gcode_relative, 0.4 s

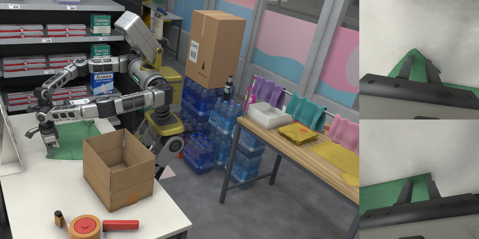R 525 -132 16, -21 -2 -98, 9 -100 0, 32. L 572 119 16, -5 -1 -100, 9 -100 0, 32. Base. Camera 700 1537 956, -44 -77 -46, -89 44 12

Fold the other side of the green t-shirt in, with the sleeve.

T1 G91 G1 X0.4 Y0.4 Z-2.1 A0.0 B0.0 C0.0 S31.8
T2 G91 G1 X0.1 Y-0.2 Z-2.5 A0.0 B0.0 C0.0 S32.0
